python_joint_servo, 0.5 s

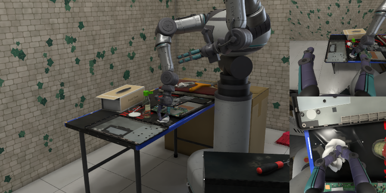R joints 90 -5 29 93 40 24 8, 305 -1 12, 25 24 -94, 69 -72 0, 0, tips 0 0 95, 8 2 99, -8 10 95. L joints 152 19 -50 142 -97 79 89, 252 232 298, 67 -64 -38, -72 -69 -9, 83, tips 0 50 96, 8 -49 97, -8 -49 97. Torso joints 110. Camera 495 1155 448, -10 -96 -28, -99 11 -4
right.servo_j([1.567, -0.091, 0.501, 1.617, 0.698, 0.419, 0.136])
right.gripper.move(0.000)
right.move_thumb(0.000, 0.000, 0.095)
right.move_index(0.008, 0.002, 0.099)
right.move_middle(-0.008, 0.010, 0.095)
left.servo_j([2.646, 0.331, -0.870, 2.482, -1.686, 1.372, 1.552])
left.gripper.move(0.083)
left.move_thumb(0.000, 0.050, 0.096)
left.move_index(0.008, -0.049, 0.097)
left.move_middle(-0.008, -0.049, 0.097)
torso.move(0.110)

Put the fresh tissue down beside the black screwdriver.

right.servo_j([1.548, -0.043, 0.537, 1.712, 0.609, 0.513, 0.183])
right.move_thumb(0.000, 0.015, 0.085)
right.move_index(0.008, -0.017, 0.088)
right.move_middle(-0.008, 0.005, 0.092)
